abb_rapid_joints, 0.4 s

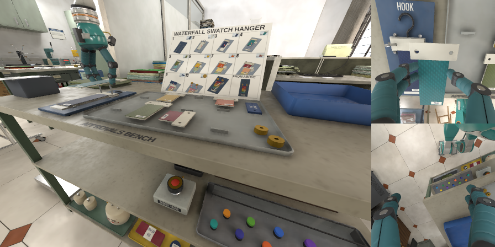R joints 116 94 -38 137 134 -107 -8, 286 -240 256, 0 -1 -100, 0 100 -1, 126, tips 0 -75 146, 12 74 147, -12 74 147. L joints -45 84 70 110 -82 86 -64, 303 555 81, 1 -1 -100, 35 -94 1, 53, tips 0 35 145, 12 -35 147, -12 -35 146. Torso joints 367. Base. Camera 161 61 138, 66 60 -45, 67 -74 0
T_ROB_R: MoveAbsJ [115.8,93.8,-38.5,137.2,134.1,-107.2,-8.0], vmax, fine, tool0;
T_ROB_R: g_MoveTo 126.1;
T_ROB_R: Set_thumb [0.0,-74.9,145.6];
T_ROB_R: Set_index [11.5,73.7,146.7];
T_ROB_R: Set_middle [-11.5,73.7,146.7];
T_ROB_L: MoveAbsJ [-45.4,84.1,69.6,110.3,-82.2,86.5,-63.6], vmax, fine, tool0;
T_ROB_L: g_MoveTo 52.6;
T_ROB_L: Set_thumb [0.0,34.9,145.2];
T_ROB_L: Set_index [11.5,-34.9,146.6];
T_ROB_L: Set_middle [-11.5,-34.7,146.4];
Set_torso [366.6];
Set_base [0.0,0.0,0.0];

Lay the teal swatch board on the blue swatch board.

T_ROB_R: MoveAbsJ [115.9,93.7,-38.5,137.1,134.2,-107.3,-8.0], vmax, fine, tool0;
T_ROB_R: Set_index [11.5,73.6,146.8];
T_ROB_L: MoveAbsJ [-44.3,80.6,67.9,101.4,-83.8,87.8,-75.5], vmax, fine, tool0;
T_ROB_L: g_MoveTo 37.7;
T_ROB_L: Set_thumb [0.0,18.3,141.6];
T_ROB_L: Set_index [11.5,-21.2,144.4];
T_ROB_L: Set_middle [-11.5,-21.7,144.3];
